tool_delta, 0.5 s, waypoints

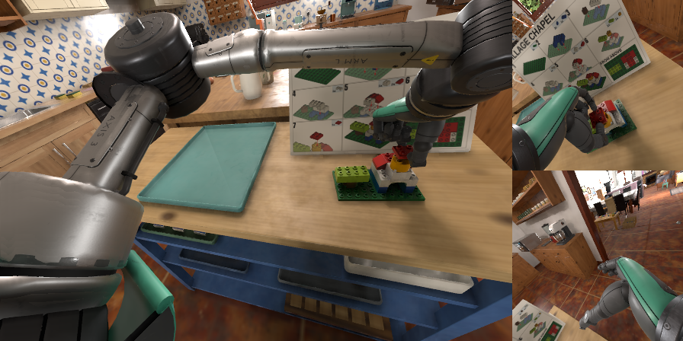R 452 -78 -18, 9 54 84, 99 1 -11, 96, tips 15 -12 123, 21 106 124, 4 106 125, -13 107 122, -28 104 102. L 230 251 286, 4 100 -1, -15 -1 -99, 16, tips 18 -26 107, 18 -68 107, 7 -45 63, -10 -43 56, -22 -42 51. Base. Head 38 25. Camera 346, -12 63 77, 98 19 0

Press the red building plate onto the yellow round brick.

R501499499500500500500 L500499504500500500485t500490496i501510496m500500500r500501500l501501500 B500500500
